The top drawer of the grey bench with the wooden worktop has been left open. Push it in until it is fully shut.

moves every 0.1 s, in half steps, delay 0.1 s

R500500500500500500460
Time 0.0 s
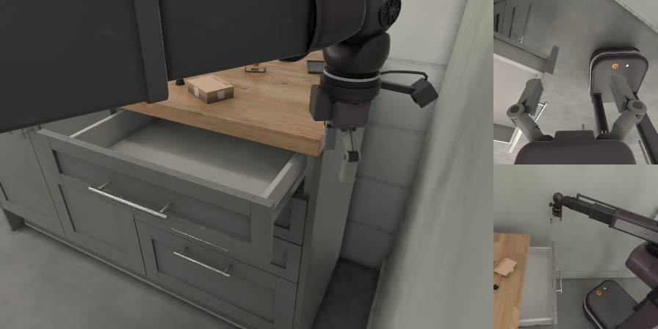C533 R534564350500600500506500400070e513515338

R491500506500498500460
R477500517501492499460
R456500529501486496460
R436500540503480494460
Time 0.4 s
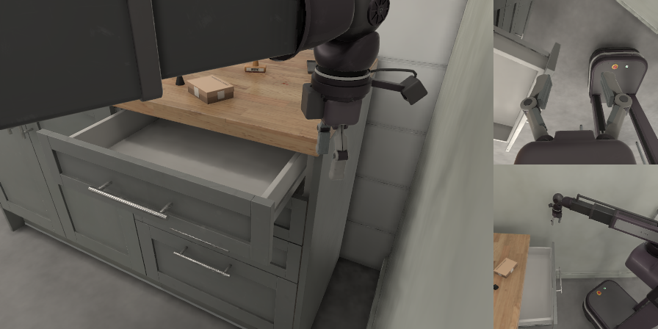C533 R531564353501600500510500401047e511515339

R420500547504476493460
R412498550507472493500
R406498547507470493500
R405498545504472493500
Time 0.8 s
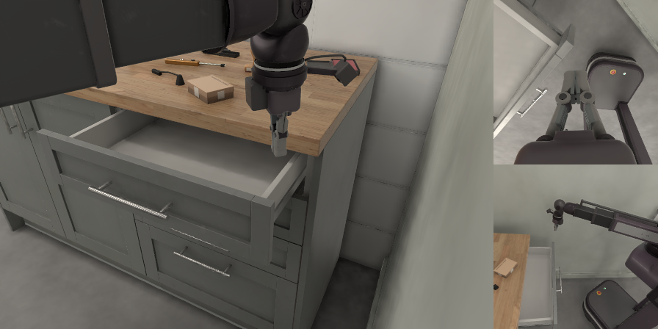C533 R513564363506600505529503404000e494515345

R406498541504472493500
R405498537506470492500
R405498531507472493500
R405498528506472494500
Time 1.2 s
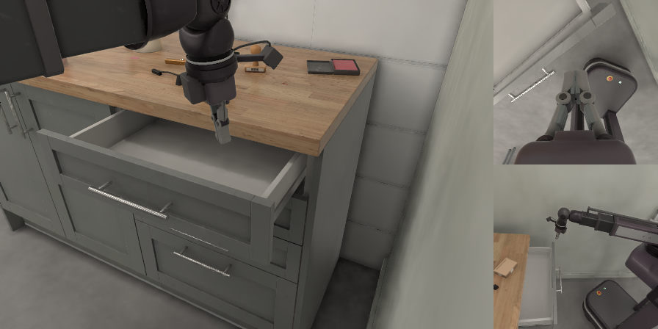C533 R493564372510599510549503413000e473515349

R406498524504470493500
R408498520504470493500
R406496516507472493500
R406496513507472493500
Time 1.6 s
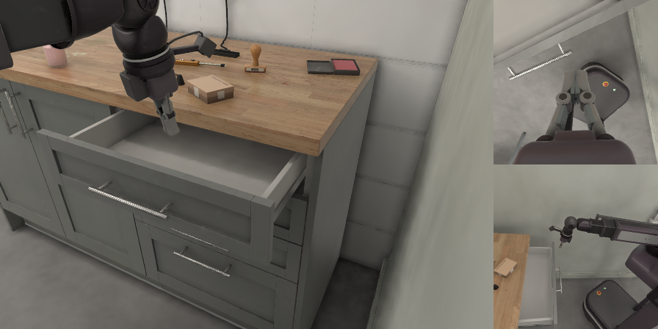C533 R472563377513598516567503426000e453515349

R408496508506472494500
R409496504504472493500
R415496502504472493500
R426496499504476496500
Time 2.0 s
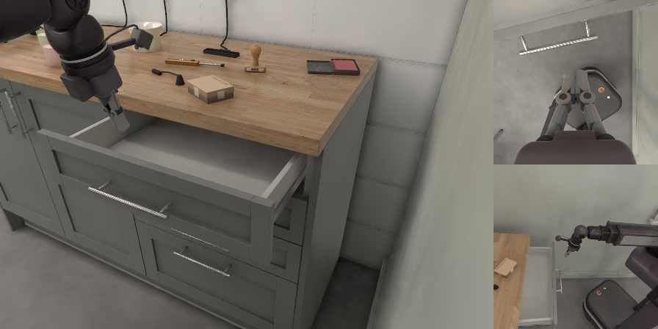C533 R452562379515596522581501442000e435515346

R445498498503482497500
R462498498503486497500
R479498498
hold
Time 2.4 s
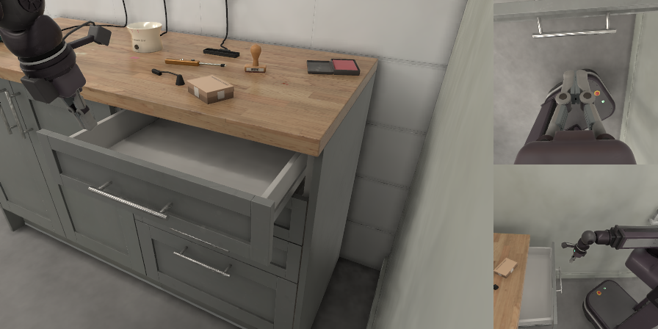C533 R441562378515595526588500453000e424515343

R500500500
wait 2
R500502500
R500510500e500510500
R500520500e500520500
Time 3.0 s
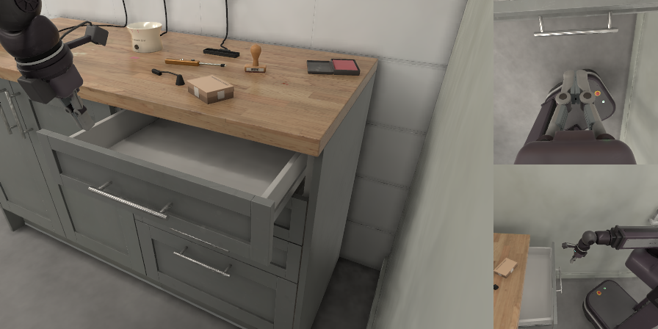C533 R441562378514595527588500453000e423515343

R500530500e500530500
R500538500e500538500
R500548500e501542501
R500556500e501544504
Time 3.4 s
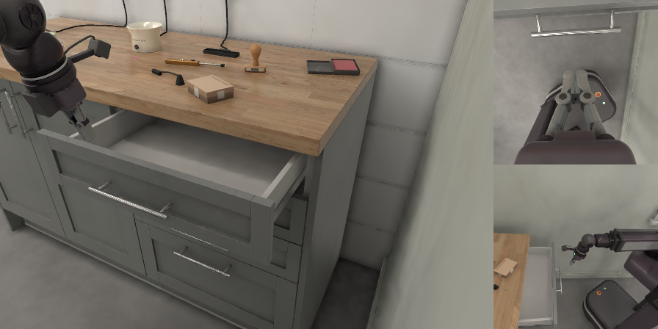C533 R441568378514595527588500453000e423521343

R500558500e503544503
R500558500e503544503
R500556500e501544501
R500558500e501544501
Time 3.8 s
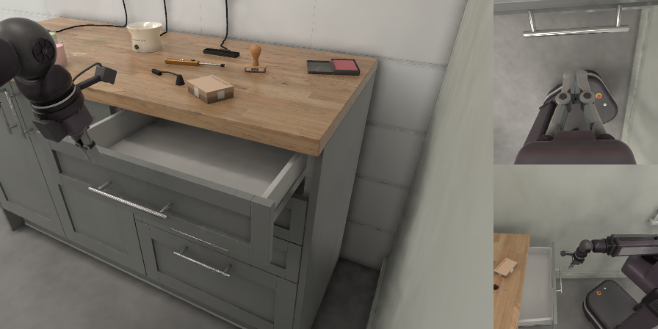C533 R441578378514596525588500453000e423531343

R500556500e500544500
R500556500e500544500
R500556500e500544500
R501556499e500544500
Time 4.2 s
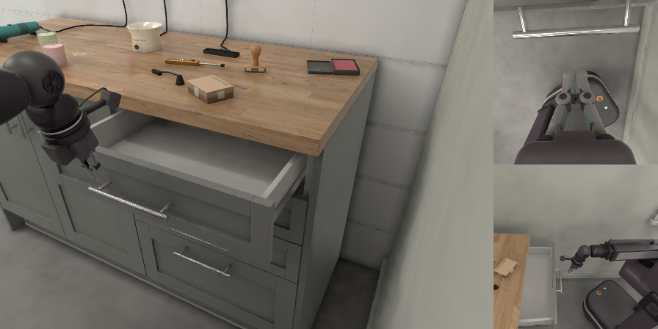C533 R440588378514596525588500453000e423541343

R501556499e501544499
R500558500e501544501
R500556500e501544501
R500556500e501544501
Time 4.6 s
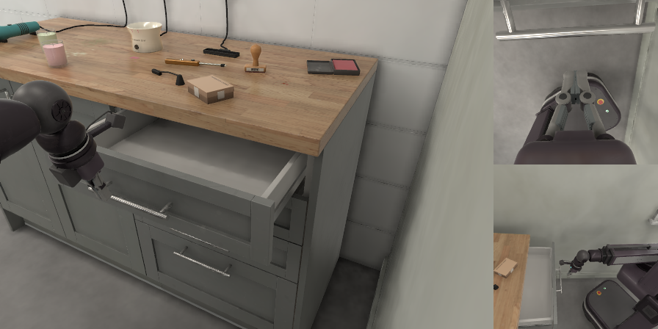C533 R441598378514596525588500453000e424551343

R500556500e501544501
R500556500e501544501
R500554500e501544501
R500554500e500544500
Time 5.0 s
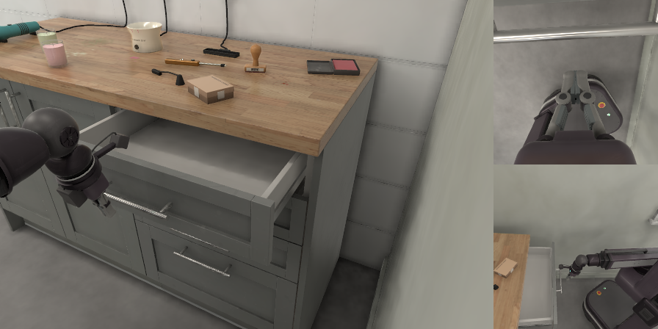C533 R441608378514596525588500453000e423561343

R500554500e500544500
R501548501e500544500
R501540501e499540496
R500526500e500526497
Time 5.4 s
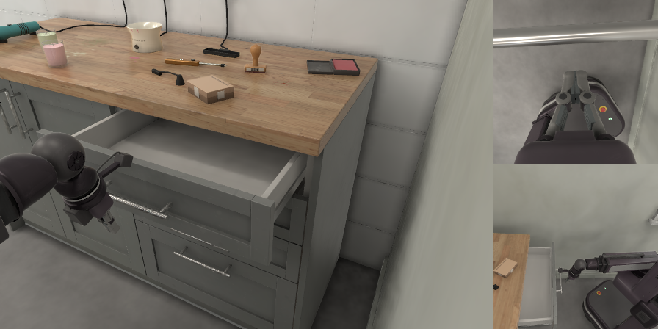C533 R441618378514596526588500453000e423571343

hold
hold
R501498501501498499500
R507496513507498496500
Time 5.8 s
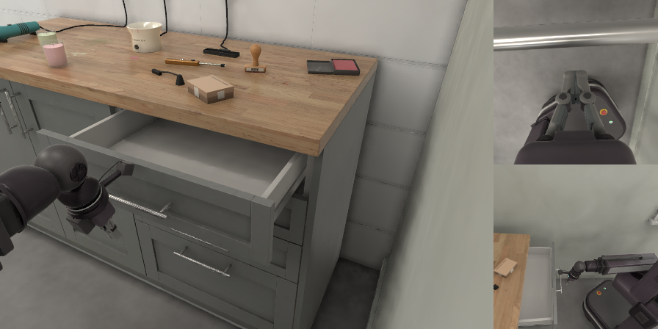C533 R441621378514595527588500453000e423575343

R514490526516500493500
R519486534523500489500
R522480540526500486500
R521478541524500488500
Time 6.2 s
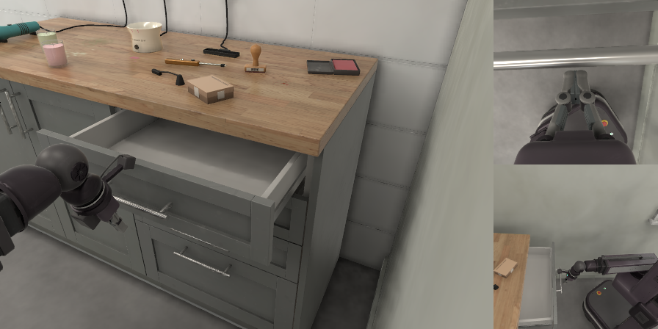C533 R443619383519591536588500453000e424575343

R522480543520500489500
R526484547514500492500
R533484560513500493500
R534486564509500494500
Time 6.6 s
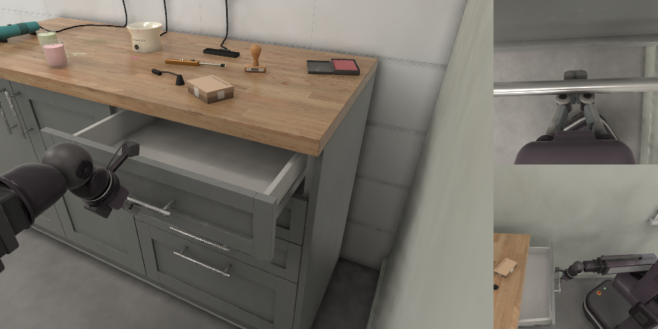C533 R448616392526583549588500453000e425575346

R537492573507500496500
R538492574
R537492573504500499500
R538498574501500499500
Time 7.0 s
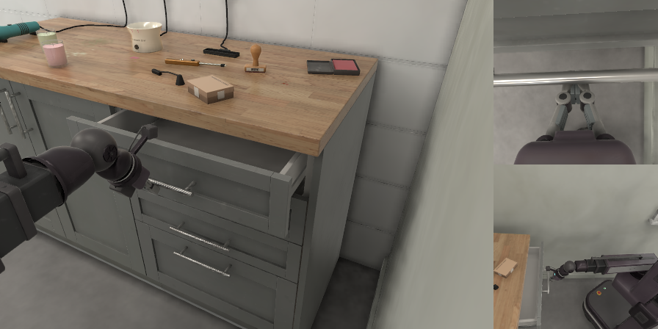C533 R456614407528580553588500453000e431575358

R539490571503500497500
R534488564
R532498561e530504560
R529506556
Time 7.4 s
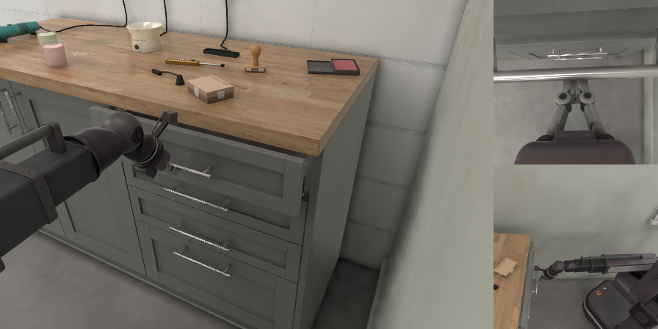C533 R464613422529579554588500453000e439574373

R526504547
R522500537
R518500530
R512500521
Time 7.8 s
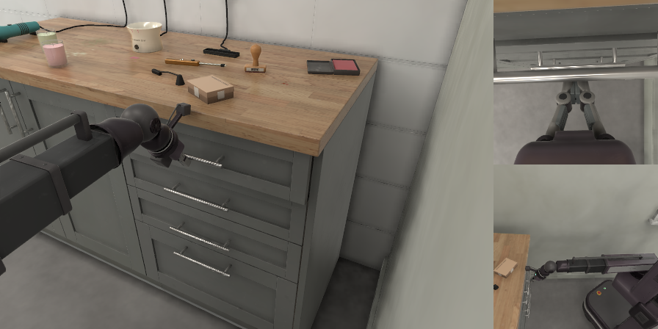C533 R469613432529579554588500453000e444575383

R507500513
R504500510
R506500509
hold
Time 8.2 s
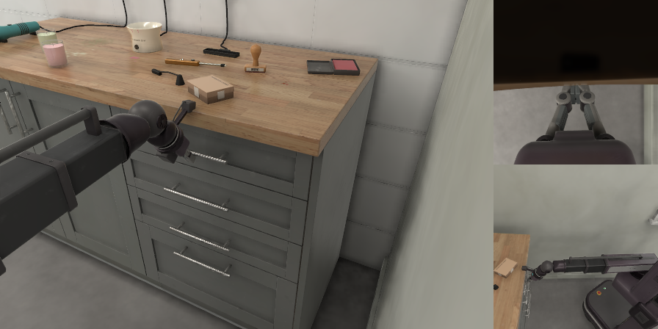C533 R471613435529579554588500453000e446575387

hold
R496500493
R488500473501500499540
R471498444500500500540
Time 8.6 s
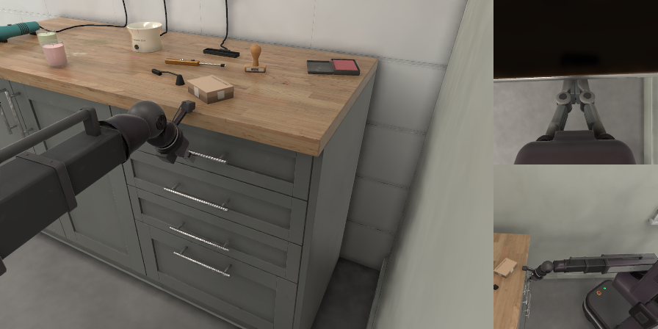C533 R470614434529579554588500453000e445575386

R463500427500500500540
R459500420500500500540
R460500424500500500540
R468500439500500500540
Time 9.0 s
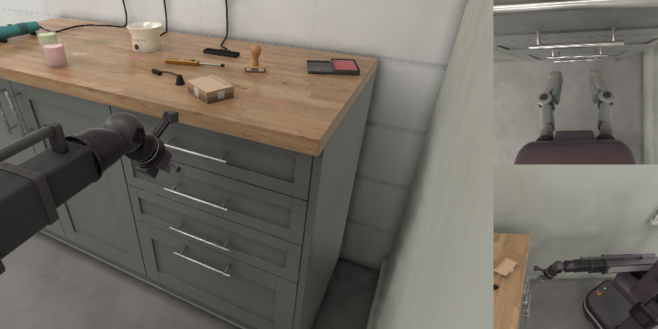C533 R462613419529579554588500453037e438575372

R478500457
R489500480
R497500494
hold
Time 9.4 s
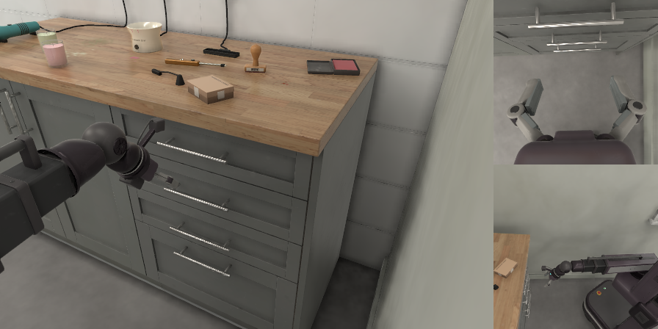C533 R458613411529579555588500453070e433575362

hold
R500500500
hold
hold
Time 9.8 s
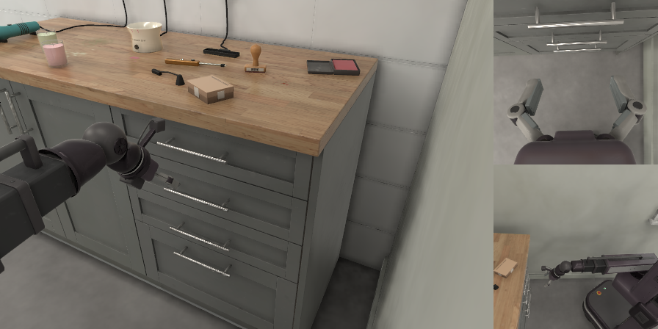C533 R458613411529579554588500453070e433575362

hold
hold
hold
hold
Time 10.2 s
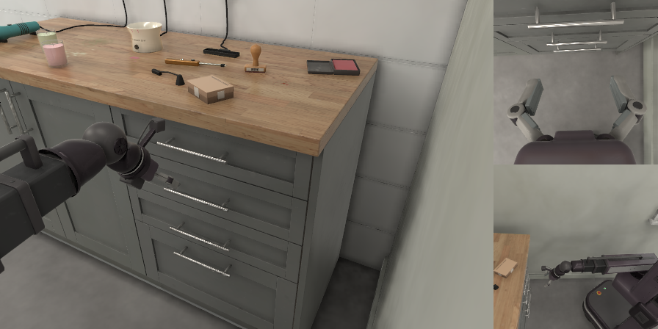C533 R458613411529579554588500453070e433575362

done
